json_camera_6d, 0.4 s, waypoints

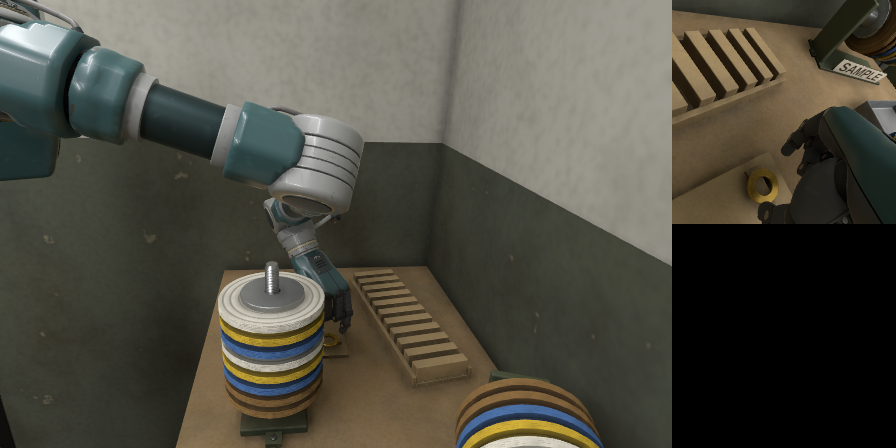R -10 182 822, 1 92 39, 67 29 -69, 33, tips 15 14 124, 15 80 125, 6 44 74, -10 40 66, -21 39 60. Base. Camera 527, 4 -93 -36
{"arm": {"position": [-0.010, 0.182, 0.822], "rotation": [0.745, -0.264, 0.612, 0.667, 0.287, -0.688], "gripper": 0.033, "thumb": [0.015, 0.014, 0.124], "index": [0.015, 0.080, 0.125], "middle": [0.006, 0.044, 0.074], "ring": [-0.010, 0.040, 0.066], "little": [-0.021, 0.039, 0.060]}, "base": [0.000, 0.000, 0.000]}

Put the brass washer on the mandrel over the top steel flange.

{"arm": {"position": [-0.014, 0.218, 0.839], "rotation": [0.751, -0.261, 0.606, 0.660, 0.290, -0.693], "gripper": 0.033, "thumb": [0.015, 0.014, 0.124], "index": [0.015, 0.080, 0.126], "middle": [0.006, 0.044, 0.075], "ring": [-0.010, 0.040, 0.067], "little": [-0.022, 0.039, 0.059]}, "base": [0.000, 0.000, 0.000]}
